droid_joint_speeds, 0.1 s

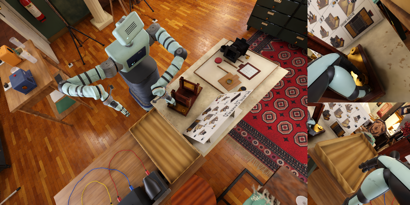R joints 111 120 -73 130 -103 75 -170, 458 -342 254, 0 0 -100, 99 17 0, 81, tips 13 -10 103, 18 89 104, 3 90 105. L joints 108 22 -88 86 93 -111 153, 574 -43 38, 0 0 -100, -90 -44 0, 14, tips 13 -21 104, 12 -58 105, 5 -37 58. Torso joints 107. Base. Camera 936 -271 1037, -43 12 -89, 63 75 -20

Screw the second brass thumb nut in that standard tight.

[0.00, 0.00, 0.00, 0.00, 0.00, 0.00, 0.00, 0.00, 0.000, 0.000, 0.000, 0.000, 0.000, 0.000, 0.000, 0.000, 0.000, 0.00, 0.00, 0.00, 0.00, 0.00, 0.00, 0.00, 1.00, -0.014, -0.020, -0.007, 0.006, 0.018, -0.007, 0.000, 0.000, 0.000, 0.000, 0.000, 0.000, 0.00]
